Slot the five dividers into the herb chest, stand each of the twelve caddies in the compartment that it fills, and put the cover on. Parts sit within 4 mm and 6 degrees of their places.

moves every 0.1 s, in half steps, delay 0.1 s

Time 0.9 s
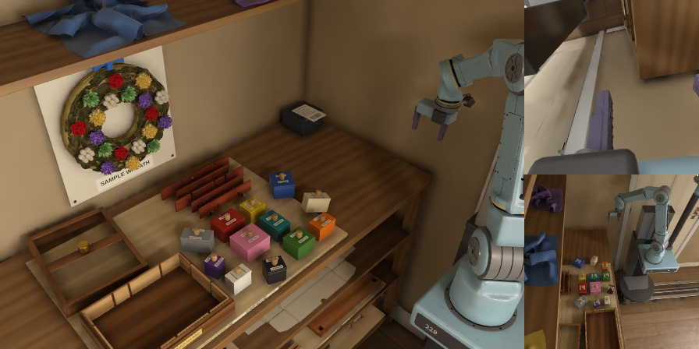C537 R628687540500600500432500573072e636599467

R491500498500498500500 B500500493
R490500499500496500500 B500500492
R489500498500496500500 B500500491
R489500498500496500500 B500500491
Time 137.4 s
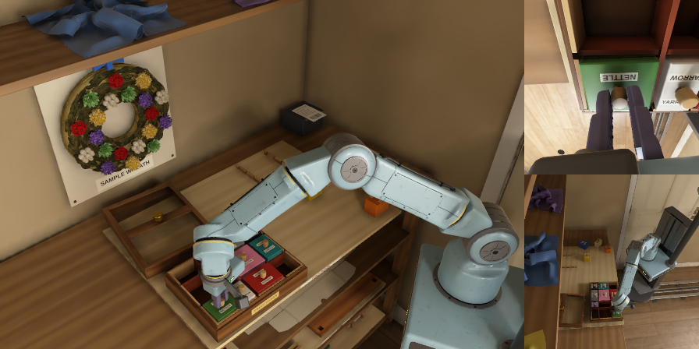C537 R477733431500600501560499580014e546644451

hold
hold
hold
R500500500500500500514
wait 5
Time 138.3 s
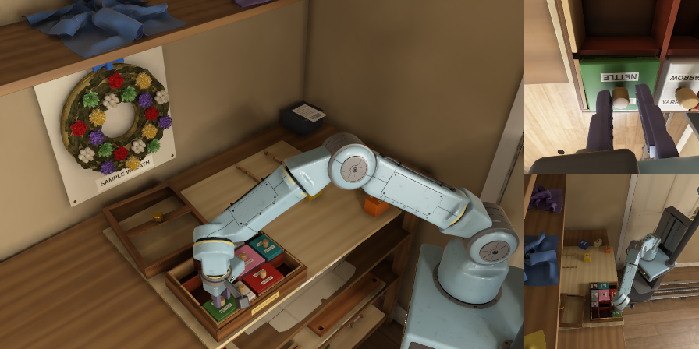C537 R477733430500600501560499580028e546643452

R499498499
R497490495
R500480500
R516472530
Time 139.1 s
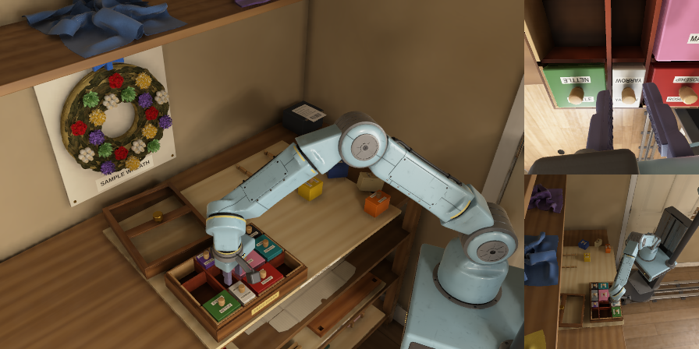C537 R485726448500600501560500580028e554632462

R563498618501498499500
R562498617
R559498617e545476570
R560498619
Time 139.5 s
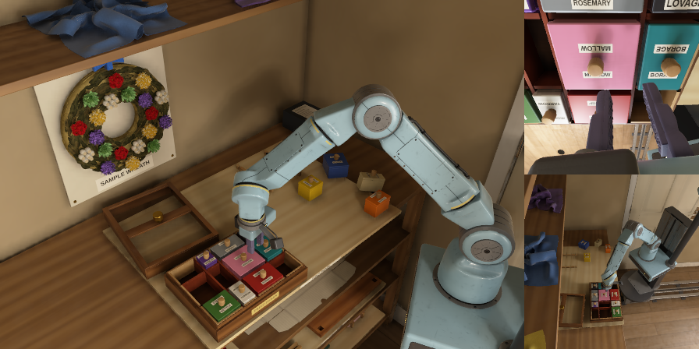C537 R499726474500600501559499581028e564625476

R560498619
R562498617
R562500617500498500500
R560500616
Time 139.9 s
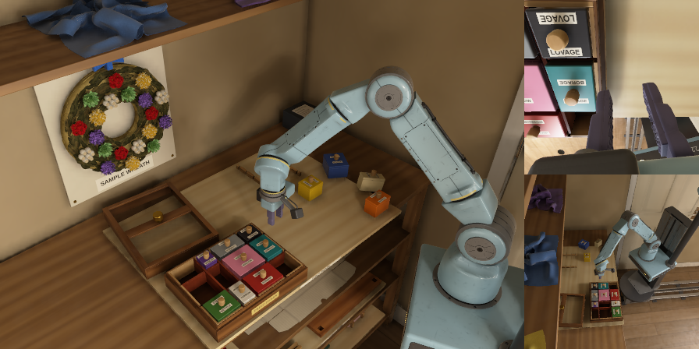C537 R513726499500600501559499581028e574621489

R560498619
R560498616
R562500620
R559502614e541510559
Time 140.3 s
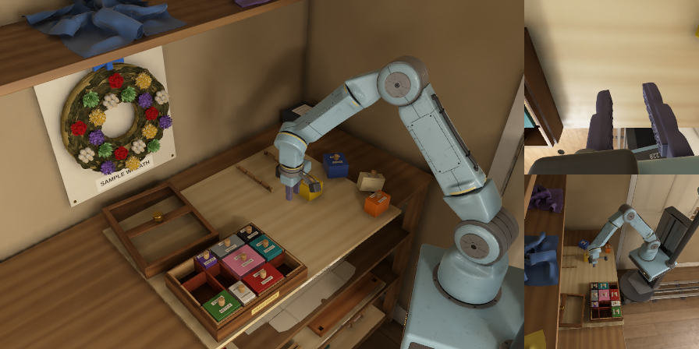C537 R526725525500600501559499581028e584621501

R555504606500498500500
R549508598
R541514583
R530520556
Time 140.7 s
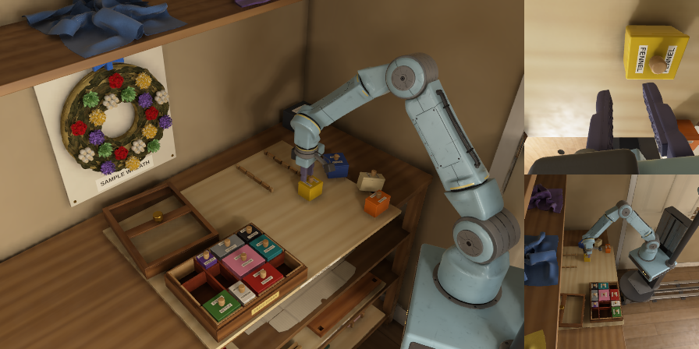C537 R537727546500600500558500582028e591625512

R516520530
R505512510
hold
hold
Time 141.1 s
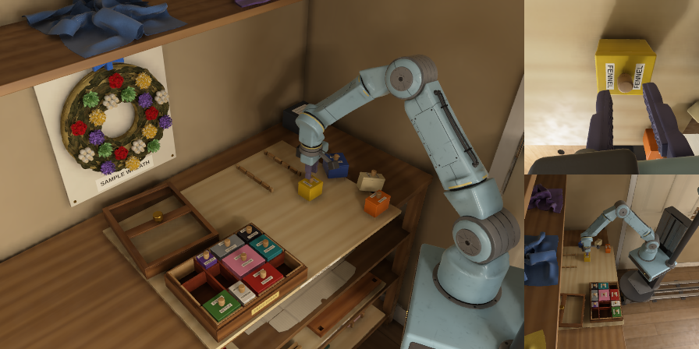C537 R539730550500600501558499582028e592626515

R499500499
hold
hold
R500508500
R501520501
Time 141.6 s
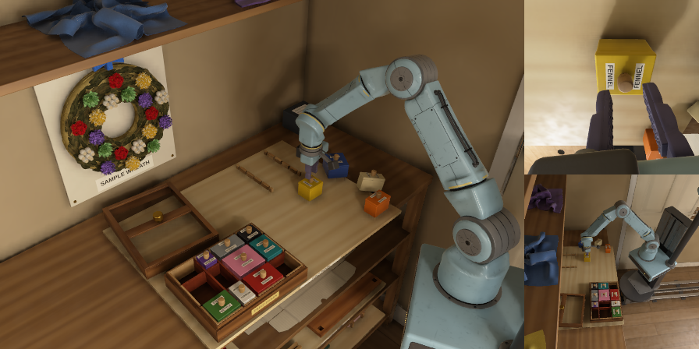C537 R539731550500600501558499582028e591627515

R502528504
R503530505
R503520505
R503508503
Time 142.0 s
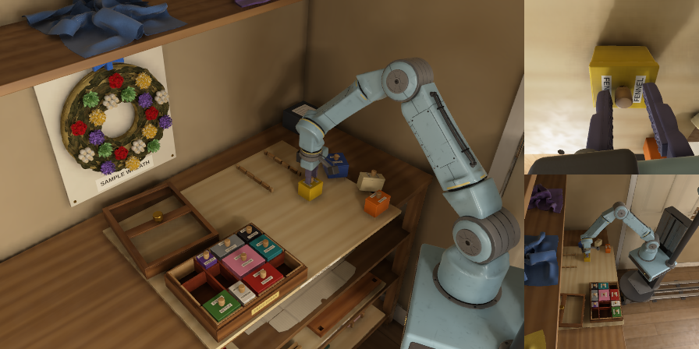C537 R540736551500600501558499582028e590630517

hold
hold
R500500500499500499472
hold
R500500500500500500500
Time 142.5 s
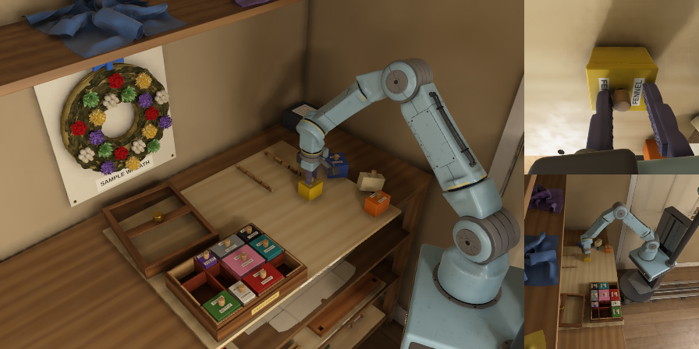C537 R540736551501600500558500582023e590630517

hold
hold
hold
hold
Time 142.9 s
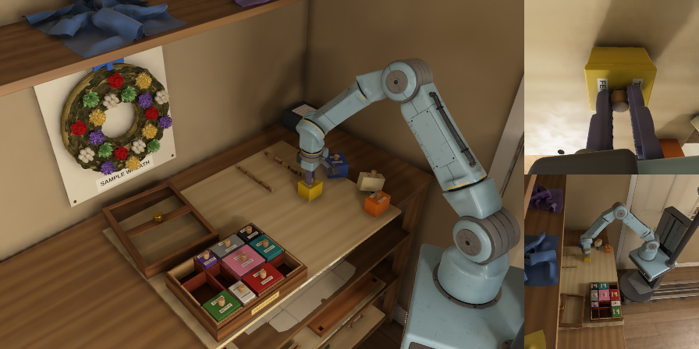C537 R540736551500600500558500582014e590630517

R500490500
R500476500
R498452493500504500500
R495430485500508500500
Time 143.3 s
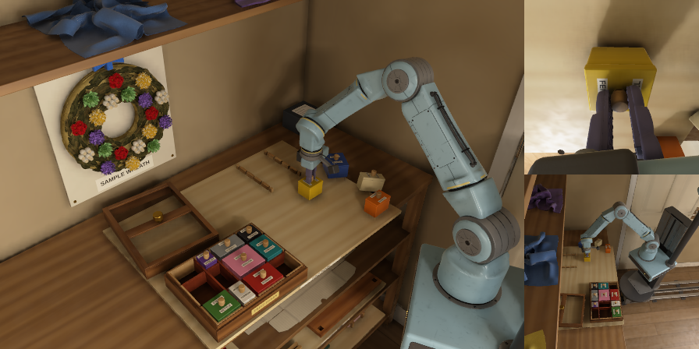C537 R540733551500600500558500581014e591627515

R488424460500520500500
R481434434500534500500
R474452409500548500500e495458434
R470472393500556500500e486466431
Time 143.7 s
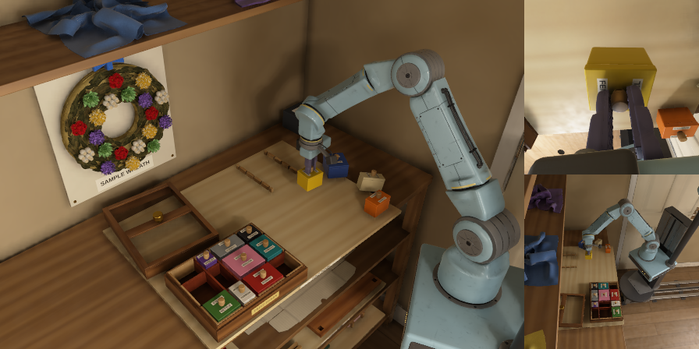C537 R537718541500600501573499569014e592617503

R467488384499560499500e478472429
R465496380499562499500e472478429
R467498379500566500500e472482429
R467500379500566500500
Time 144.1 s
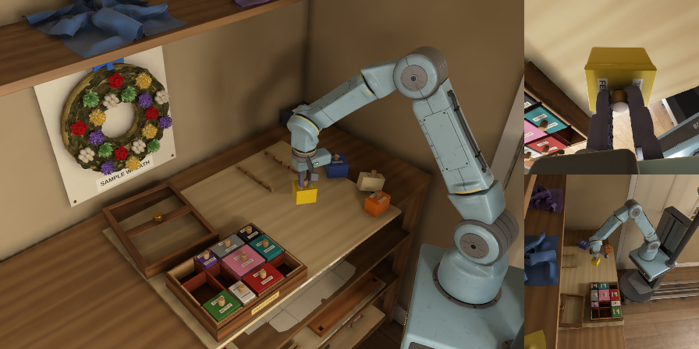C537 R530715516501600500596499529014e587612487

R468500383500564500500
R467500384500564500500
R467500381500564500500
R467502384500562500500
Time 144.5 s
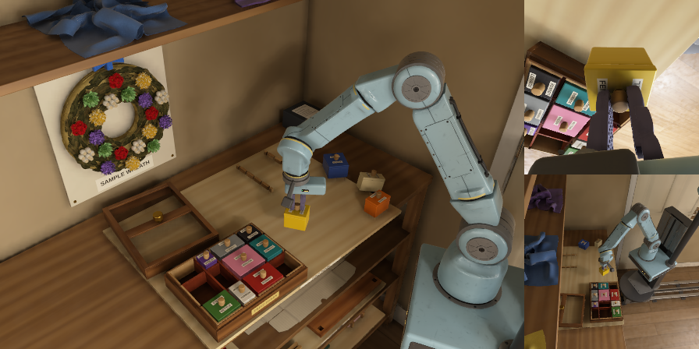C537 R523715493501600500599499487014e583610475

R471506401500554500500
R476512414497546500500
R483518441499532501500
R491524468500520500500
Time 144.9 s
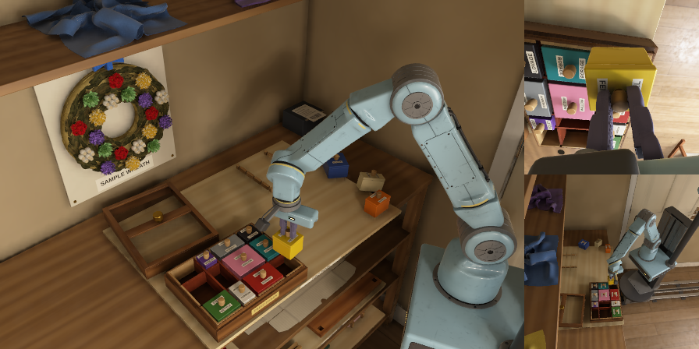C537 R516717469501600500584499446014e576612461

R497520489
R500510497
hold
hold
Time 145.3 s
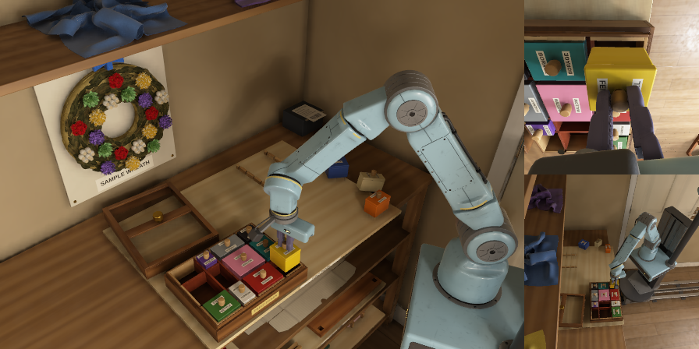C537 R515721466501600500581499441014e574613460

R499500501
R497508503
R497518506501498501500
R499526504
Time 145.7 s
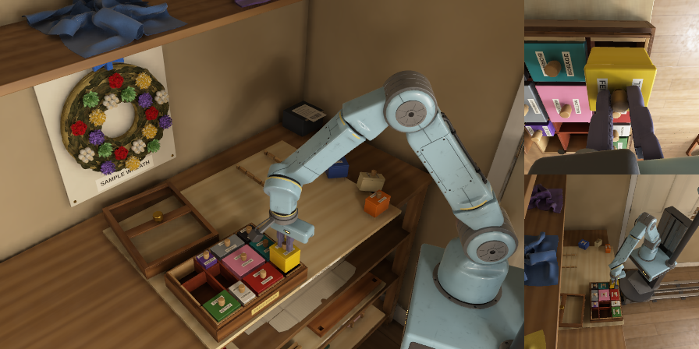C537 R515722467501600500581500442014e573614460

R500532503
R500540500
R499544501
R499538501
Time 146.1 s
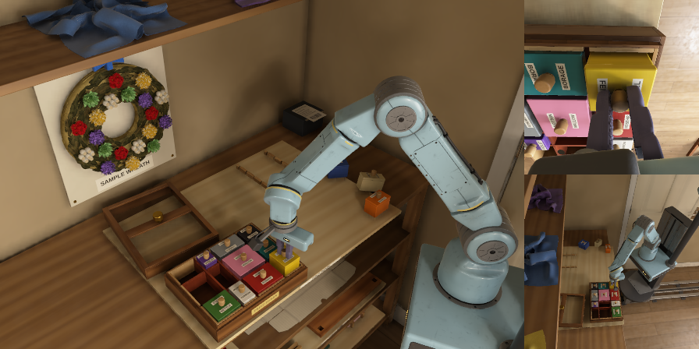C537 R515731467501600500582500442014e568618460

R499526501e485514511
R499514501
hold
hold
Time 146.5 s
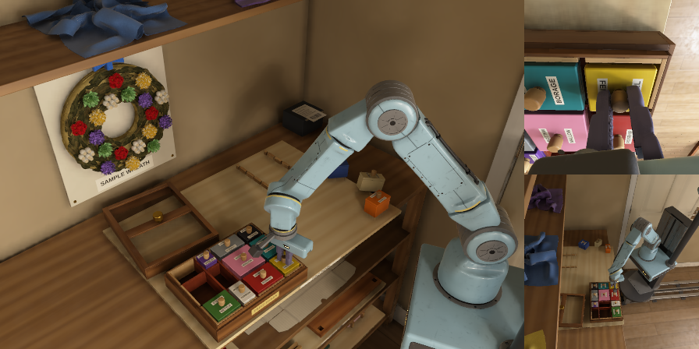C537 R515734467501600500581500442014e566619462

R500500500500500500500
hold
hold
hold
R500500500500500500514
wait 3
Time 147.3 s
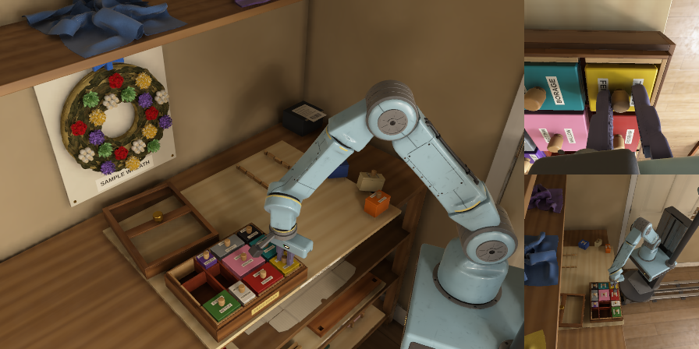C537 R515734467501600500581500442028e567619462

R499496501
R493482505
R499468513
R524462530499504501500
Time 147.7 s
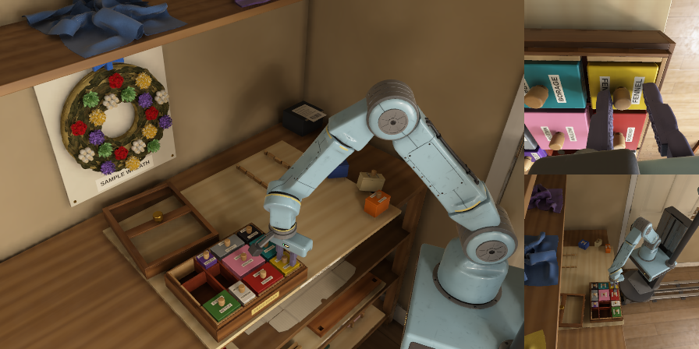C537 R515733467501600500581500442028e567619462

R552466550499510501500
R573478568499512501500
R585490579497514503500
R592496583497516503500
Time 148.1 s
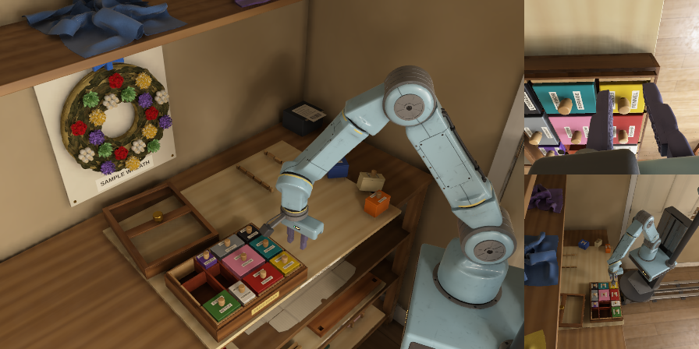C537 R527726480499600499577500436028e580611468

R594498584497516503500
R592500583499516501500
R594500587499518501500
R594500587497516503500e557488551
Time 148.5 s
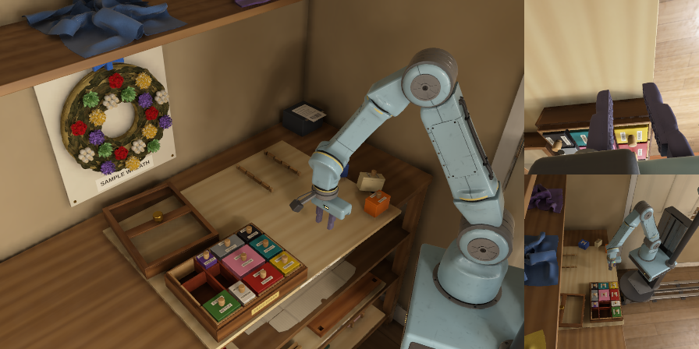C537 R547725498497600498569501427028e592606478

R594500587497516503500e558492552
R592500586496516502500
R591500581497516500500
R588502582499516501500
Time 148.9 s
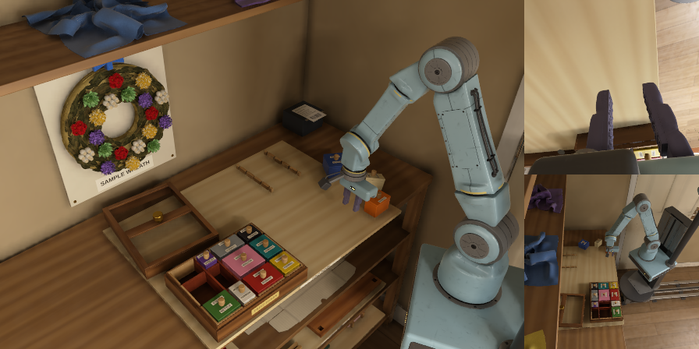C537 R568725517494600496559500419028e604605488

R582504576499514501500
R578510572497514503500
R560514556499510501500
R539520535500506500500
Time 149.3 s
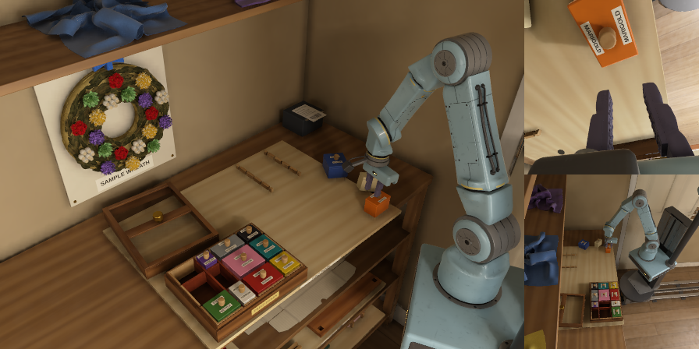C537 R586727533492599495550500414028e611607497

R519518517500504500500
R507512507
hold
hold
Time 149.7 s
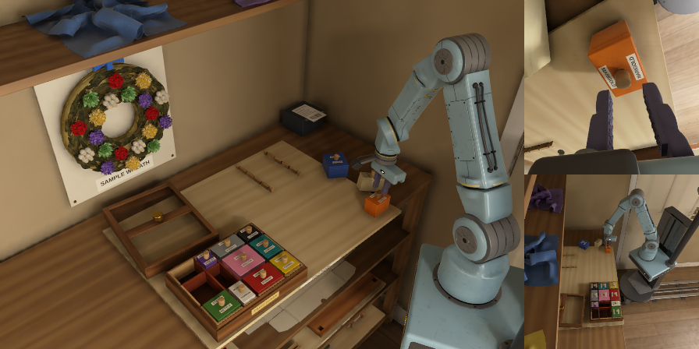C537 R590730536491599495548499412028e612609501

R500512500
R501524499
R501528496
R504526493
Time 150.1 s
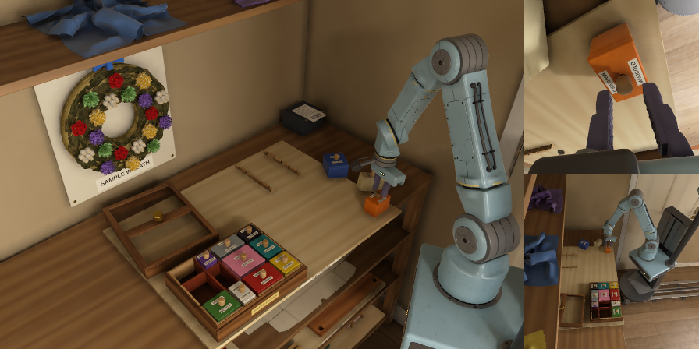C537 R590733536492599495548499412028e611611504

R503516494
hold
hold
hold
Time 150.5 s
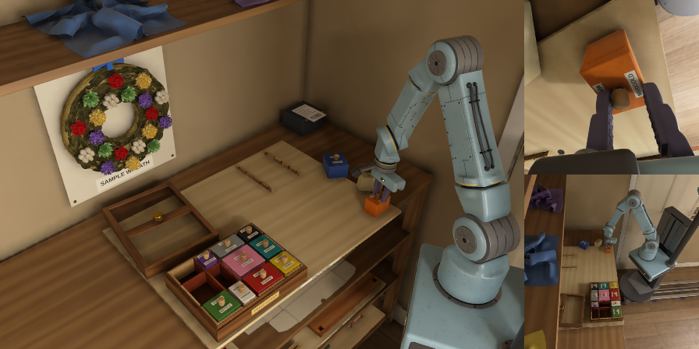C537 R590736535491599495548499412028e611611505

R500500500500500500472
hold
hold
hold
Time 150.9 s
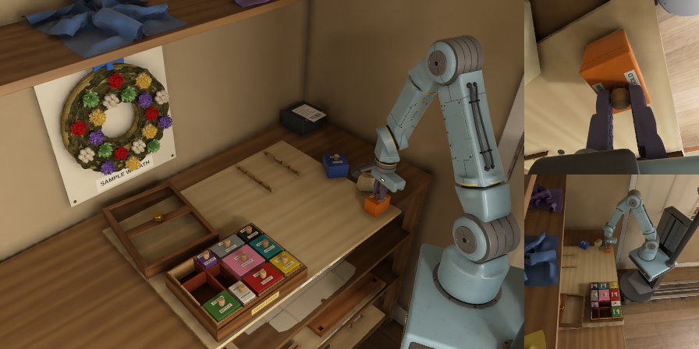C537 R590736535491599495548499412015e611611505

hold
hold
R500498500
R500484500
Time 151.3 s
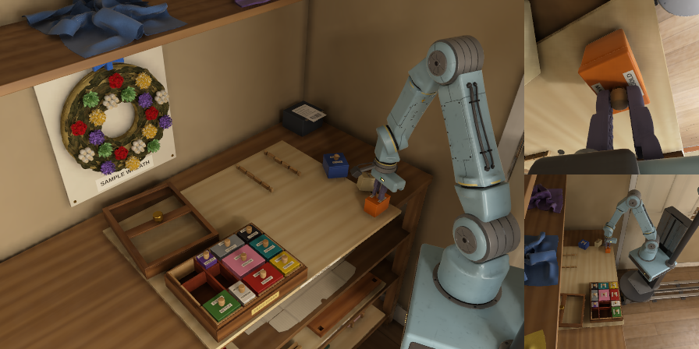C537 R590736535491599495548499412014e611611505

R499464499
R491440495e516470452
R481424491e517464440
R461422478e508466432
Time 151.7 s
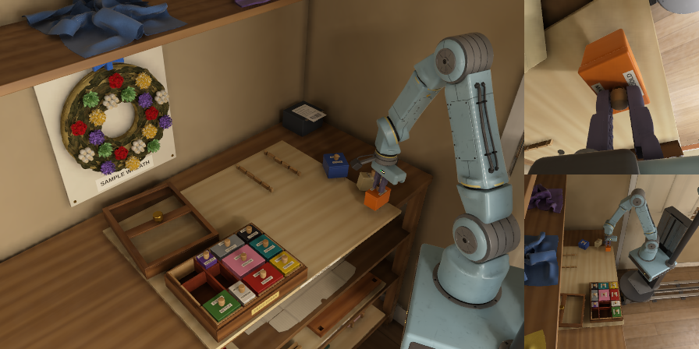C537 R588724534491599495548500412014e613605495

R436432464
R417452455
R402466447
R393484442
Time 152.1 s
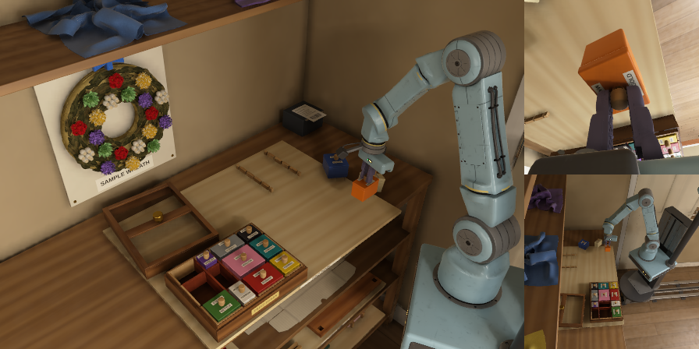C537 R571712525492600495548499412014e610602484

R391494439
R392500441
R388500439
R388500439
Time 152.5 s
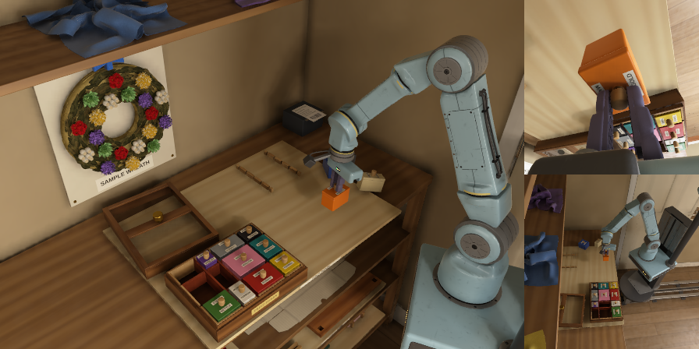C537 R547712512492600495548499412014e599604480

R389502438
R391502439
R391500439
R388498439e437532486
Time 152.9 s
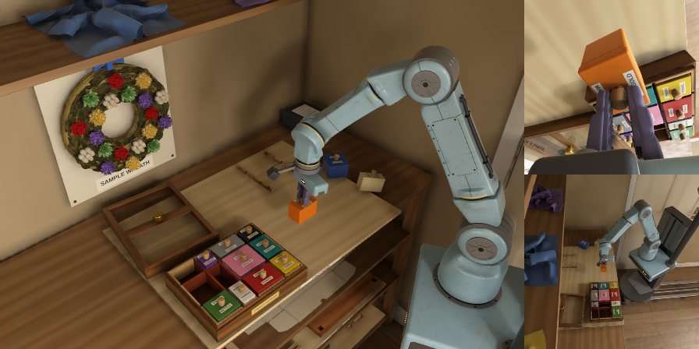C537 R523712499492600495548499412014e585609476

R386500438499502501500
R389500441
R388500437
R391500439
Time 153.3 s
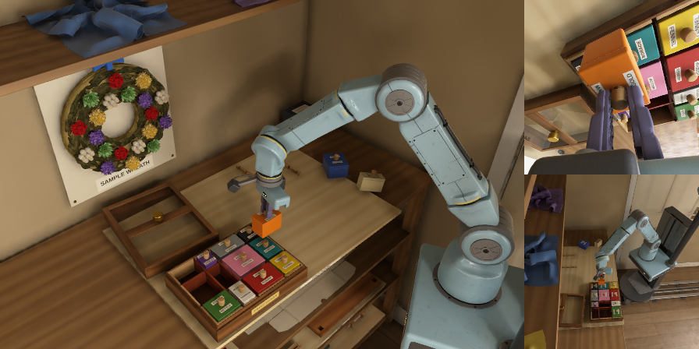C537 R498712485492600494547499412014e570618472

R391500442
R388500439
R391502439
R398502446
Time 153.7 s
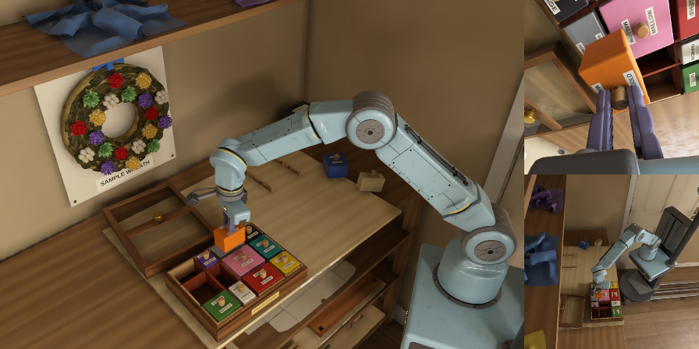C537 R474712472492600494547499412014e554632465

R410504454
R424510459
R437518465
R445524472
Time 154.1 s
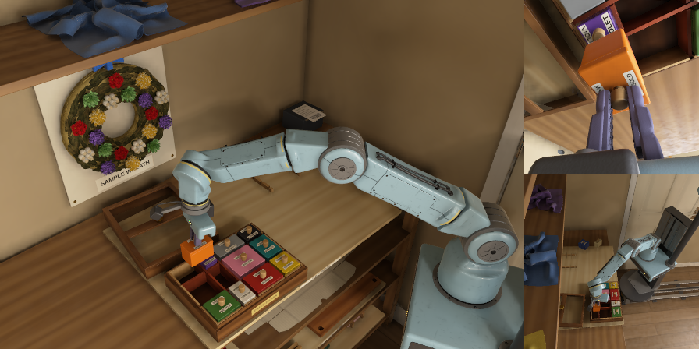C537 R459714464492600494547499412014e545646460

R467532483500500500500
R488534495
R499520501
hold
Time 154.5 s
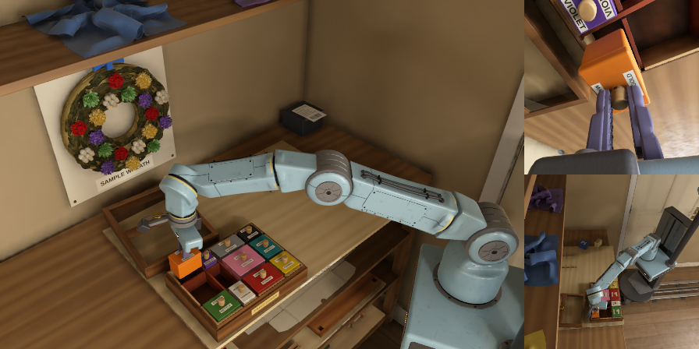C537 R453721461492600495547499412014e538659458

hold
hold
R501508501
R501520501500502500500
R500528503
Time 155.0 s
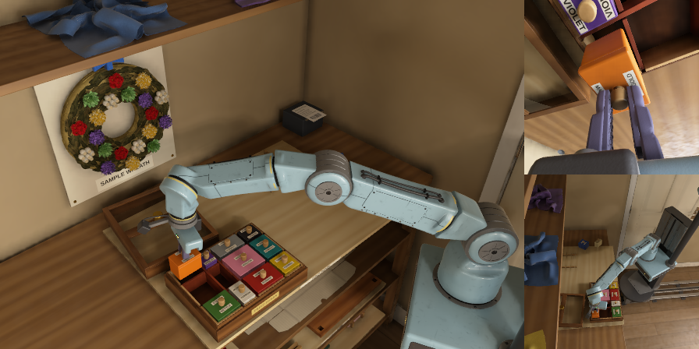C537 R453722461492600495547499412014e538660458

R499532501
R500540500
R500546500
R500536500
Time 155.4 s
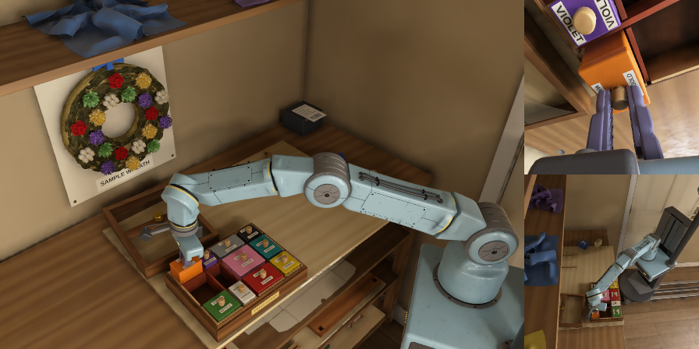C537 R453730461492600495546499411014e537663458

R500526500
R500512500
hold
hold
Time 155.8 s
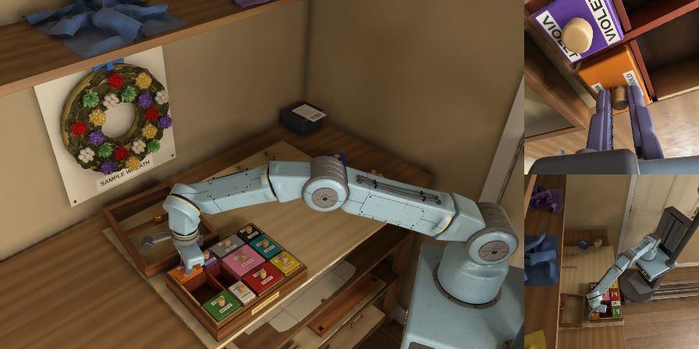C537 R453734461491599495547499411014e536664458

R500504500500500500514
hold
hold
hold
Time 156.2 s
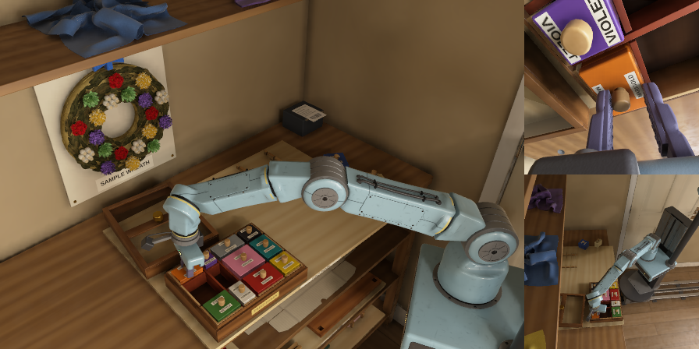C537 R453735461491599495547499411028e536664458

R500492503
R497478506
R510466519500498500500e511472521
R536464535499494501500e529432531
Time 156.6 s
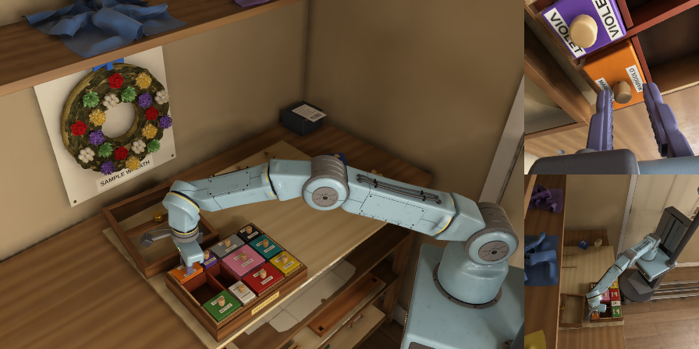C537 R453731463492600495547499412028e537661460

R561468546499492501500e543408536
R575480554499488501500
R581492559499488501500
R592498569500486503500
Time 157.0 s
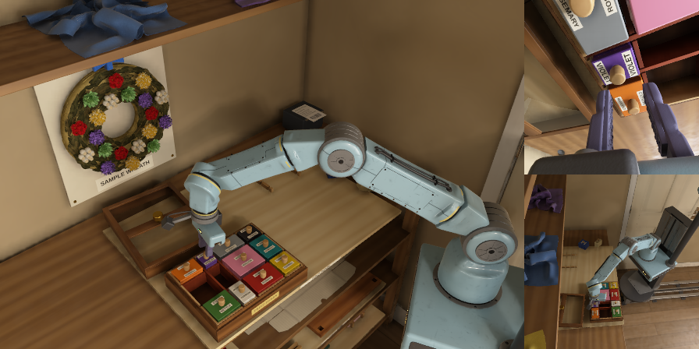C537 R469726474490599493554499416028e548642469

R599498573500484503500
R603498579499484501500
R605500578499486501500
R605500578499486501500
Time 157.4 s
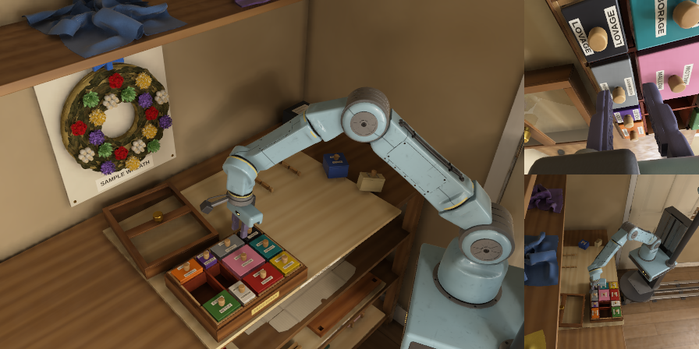C537 R490726491489599492563501422028e562628480

R605500578500484503500e570462557
R605498581500484503500e571466558
R603498577501484501500e569470554
R605500578500484500500e571474553
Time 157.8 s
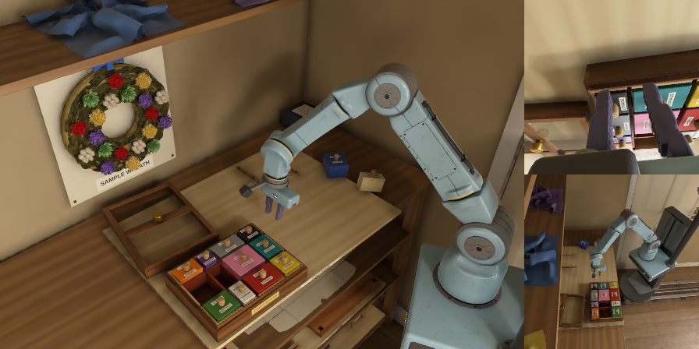C537 R510725505487599490571502430028e573622489

R605500578499484501500
R602498578500484503500
R603500577500486503500
R605500578500484503500
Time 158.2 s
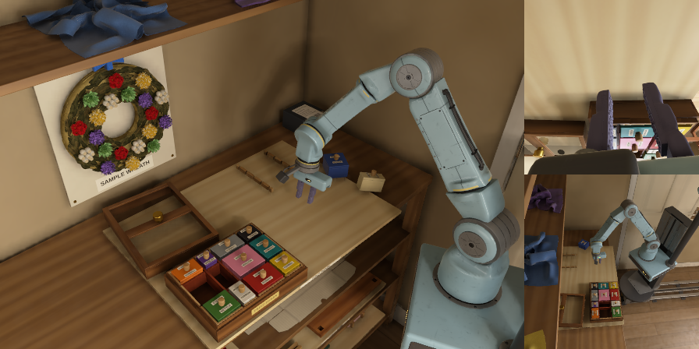C537 R536725524486598489580504440028e593616502

R600500577500484503500
R603500579500484503500
R602498578500486503500e577504540
R603498577500484503500
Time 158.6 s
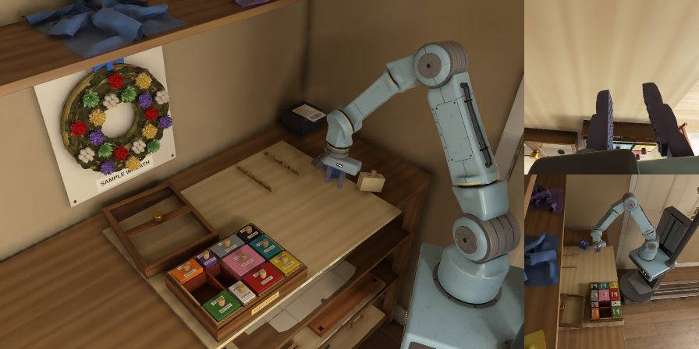C537 R556725539485598487586506448028e605615509

R605500578500484503500
R600504577500486503500
R592508572500486503500
R581512562500488503500
